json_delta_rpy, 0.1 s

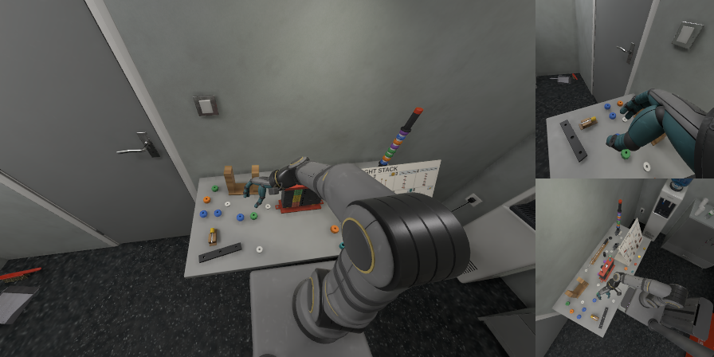R 372 163 283, -28 42 -86, 82 57 1, 42, tips 13 12 105, 18 67 106, 3 67 105. Base. Camera 17 150 791, 66 -8 -75, -12 -99 0

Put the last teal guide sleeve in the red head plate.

{"arm": {"position": {"x": 2.3, "y": -20.1, "z": -11.5}, "rotation": {"roll": 0.1, "pitch": 0.1, "yaw": -0.8}, "grip": 0.53}}
